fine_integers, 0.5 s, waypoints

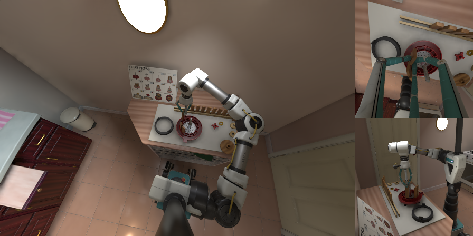R 517 85 200, 0 2 -100, -18 -98 -2, 6, tips 0 -14 199, 4 5 197, -5 5 197. Base. Camera 104 13 946, 43 13 -90, 28 -96 0
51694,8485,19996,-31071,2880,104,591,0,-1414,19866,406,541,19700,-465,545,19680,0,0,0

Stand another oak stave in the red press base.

47648,8633,19817,-31145,667,172,0,0,225,19256,-889,-467,19098,786,-485,19085,3,-12,1
